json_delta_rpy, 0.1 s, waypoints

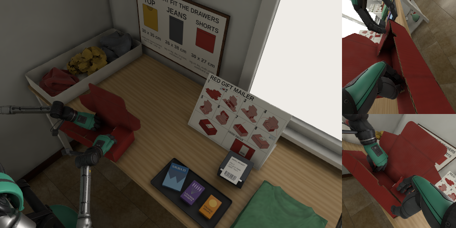R 465 -83 867, 22 18 -96, 85 44 28, 45, tips 15 17 125, 21 78 126, 4 77 125, -12 78 122, -27 81 110. L 528 97 800, 40 15 -90, -38 93 -1, 0, tips 16 -38 123, 21 -50 125, 4 -50 124, -12 -49 120, -27 -57 108. Base. Camera 171 -729 1854, 50 43 -76, 66 -75 1

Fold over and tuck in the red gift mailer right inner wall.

{"right": {"position": {"x": -6.5, "y": -1.6, "z": -3.8}, "rotation": {"roll": 0.5, "pitch": -0.1, "yaw": -0.5}, "grip": 0.72, "thumb": {"thumb_x": -0.1, "thumb_y": -10.9, "thumb_z": -0.2}, "index": {"index_x": 0.0, "index_y": 10.0, "index_z": -0.2}, "middle": {"middle_x": 0.0, "middle_y": 18.6, "middle_z": -0.6}, "ring": {"ring_x": 0.0, "ring_y": 9.5, "ring_z": 0.2}, "little": {"little_x": 0.2, "little_y": 8.9, "little_z": -0.8}}, "left": {"position": {"x": -2.6, "y": -0.8, "z": -7.2}, "rotation": {"roll": -0.1, "pitch": 0.9, "yaw": -0.3}, "thumb": {"thumb_x": 3.9, "thumb_y": -36.7, "thumb_z": -21.8}, "index": {"index_x": -2.1, "index_y": 22.2, "index_z": -12.2}, "middle": {"middle_x": 0.8, "middle_y": 8.7, "middle_z": -5.4}, "ring": {"ring_x": -0.6, "ring_y": 0.6, "ring_z": -0.2}, "little": {"little_x": -0.1, "little_y": 0.0, "little_z": 0.0}}, "base": {"forward": 0.1, "left": 0.0, "turn_left": 0.0}}
